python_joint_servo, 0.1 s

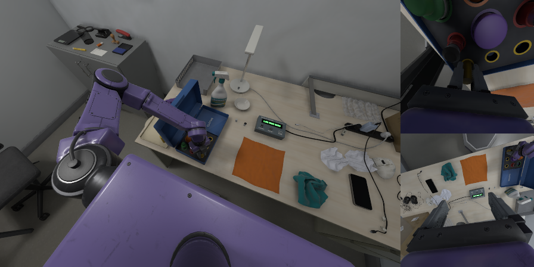R joints 156 42 61 80 66 156 149, 428 -264 628, 0 0 -100, 0 100 0, 94. L joints 86 45 55 120 61 60 115, 333 123 50, -12 -17 -98, 82 -57 0, 21. Torso joints 800. Base. Head 25 62. Camera 109 27 747, 43 20 -88, 42 -91 0
right.servo_j([2.719, 0.725, 1.057, 1.400, 1.158, 2.724, 2.601])
right.gripper.move(0.094)
left.servo_j([1.506, 0.785, 0.958, 2.087, 1.066, 1.041, 2.012])
left.gripper.move(0.021)
torso.move(0.800)
base.move(0.000, 0.000, 0.000)
head.move(0.435, 1.082)

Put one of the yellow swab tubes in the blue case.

left.servo_j([1.501, 0.783, 0.957, 2.082, 1.063, 1.036, 2.014])
left.gripper.move(0.017)
